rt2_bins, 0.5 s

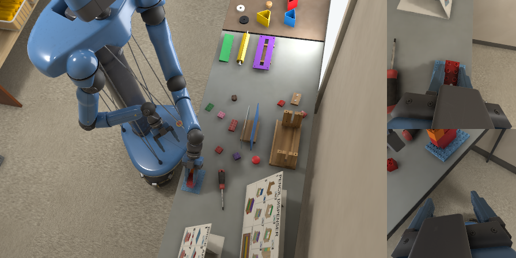R 351 -155 48, 64 -24 -73, -35 -94 0, 82. L 558 -256 71, 23 -67 -71, -95 -32 0, 30. Base. Camera 1080 -596 1779, -35 30 -89, 81 57 -13

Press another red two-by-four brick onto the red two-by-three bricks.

0 128 128 128 128 128 128 32 128 128 120 130 129 128 254 128 128 128
